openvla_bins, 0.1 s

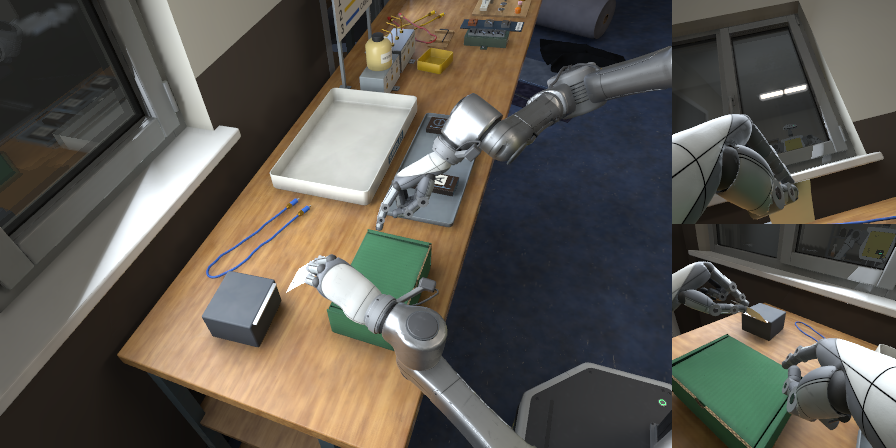R 157 -1 986, 5 93 36, -98 -2 19, 0, tips 27 85 102, 31 119 131, 5 43 70, -11 41 63. L -33 80 889, -49 -9 87, 67 60 44, 0, tips 17 -43 134, 18 -55 135, 7 -48 68, -11 -47 60. Base. Camera 1644, -12 -69 -71

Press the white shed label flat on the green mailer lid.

127 130 127 128 128 128 0 128 128 128 128 128 128 128 128 128 128 128 128 149 125 131 129 126 131 0 128 128 128 128 128 128 128 128 128 128 128 128 128 128 128
